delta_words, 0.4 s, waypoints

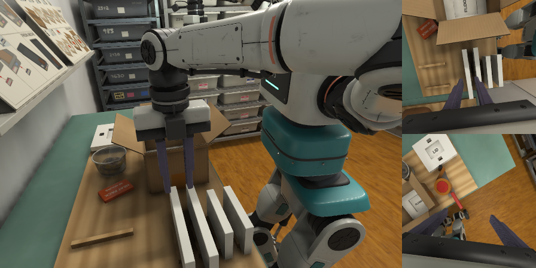R -21 160 1024, 0 100 0, 42 0 91, 128. L -57 303 380, 0 100 0, 97 0 26, 34. Base. Camera 488, -2 45 89, 100 3 0

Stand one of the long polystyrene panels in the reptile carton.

L left 4 down 89 near 8 tipaway 0 B500500500
